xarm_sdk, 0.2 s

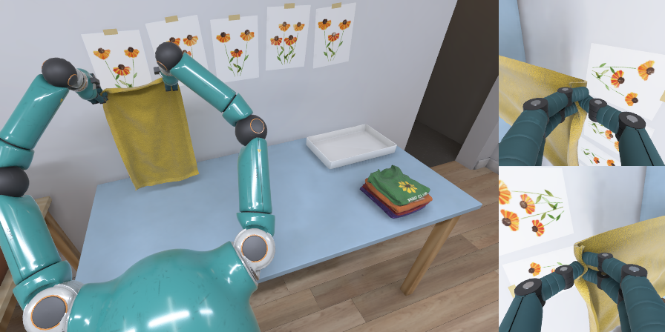R 664 -120 541, 85 7 -52, -52 5 -85, 0, tips 0 -6 141, 12 8 144, -12 7 144. L 664 112 538, 85 -9 -52, 53 4 85, 0, tips 0 4 143, 12 0 142, -12 -10 146. Base. Camera -313 -127 843, 77 -21 -60, -30 -95 -6
right.set_servo_cartesian([664.0, -120.3, 541.3, -121.5, 4.4, -88.0])
right.set_gripper_position(0)
right.move_thumb(0.0, -5.5, 141.2)
right.move_index(11.5, 7.7, 144.3)
right.move_middle(-11.5, 6.9, 144.5)
left.set_servo_cartesian([664.2, 111.9, 538.1, 121.6, 4.5, 86.7])
left.set_gripper_position(0)
left.move_thumb(0.0, 4.4, 142.9)
left.move_index(11.5, 0.2, 142.3)
left.move_middle(-11.5, -10.3, 146.5)
base.move(0.0, 0.0, 0.0)

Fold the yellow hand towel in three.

right.set_servo_cartesian([663.9, -120.3, 541.4, -121.4, 4.4, -88.0])
right.move_thumb(0.0, 16.3, 127.2)
right.move_index(11.5, -12.2, 134.0)
right.move_middle(-11.5, -12.3, 134.2)
left.set_servo_cartesian([664.1, 112.1, 538.0, 121.6, 4.5, 86.7])
left.move_thumb(0.0, -5.0, 137.8)
left.move_index(11.5, 1.7, 141.6)
left.move_middle(-11.5, 3.1, 141.0)
